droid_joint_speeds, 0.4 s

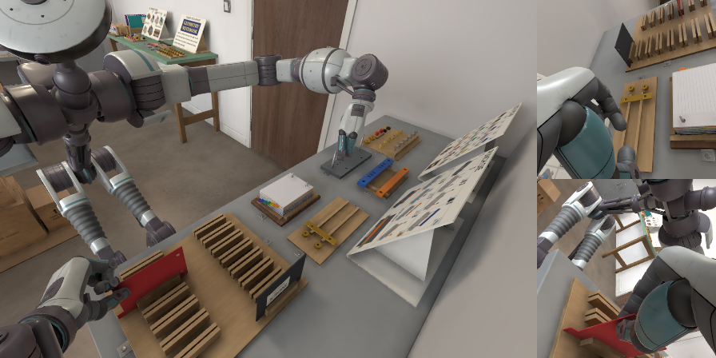R joints 99 54 -56 105 -42 97 68, 582 -164 91, -6 56 -83, -93 28 25, 0, tips 21 49 152, 25 65 154, 9 54 88. L joints 130 75 -81 87 120 -81 -54, 713 488 161, 0 0 -100, -38 93 0, 12, tips 24 -35 133, 26 -81 135, 8 -54 93. Torso joints 273. Base. Camera 948 -196 584, -47 63 -62, 77 64 6

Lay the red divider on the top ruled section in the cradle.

[0.05, -0.01, 0.03, 0.00, 0.04, 0.02, 0.06, 1.00, 0.000, 0.000, 0.000, 0.000, 0.000, 0.000, 0.000, 0.000, -0.009, 0.00, 0.00, 0.00, 0.00, 0.00, 0.00, 0.00, 0.90, 0.000, 0.000, 0.000, 0.000, 0.000, 0.000, 0.000, 0.000, 0.000, 0.000, 0.000, 0.000, 0.000]
